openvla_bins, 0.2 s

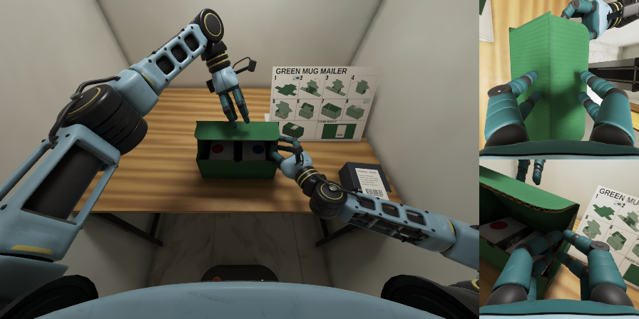R 122 -46 556, -36 -63 69, 88 -47 2, 0, tips 19 -4 129, 19 12 132, -19 3 129, -19 -13 133. L 1 -125 515, 37 81 45, -1 49 -87, 60, tips 19 38 131, 19 -38 131, -19 -38 132, -19 39 131. Base. Head 0 54. Camera 1384, 0 -58 -81

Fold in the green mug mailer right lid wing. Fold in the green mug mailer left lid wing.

128 128 128 128 128 128 0 128 134 125 128 118 121 128 119 123 128 138 122 128 128 128 128 128 128 137 128 128 128 128 128 128 128 128 128 128 128 128 128 128 128 128 128
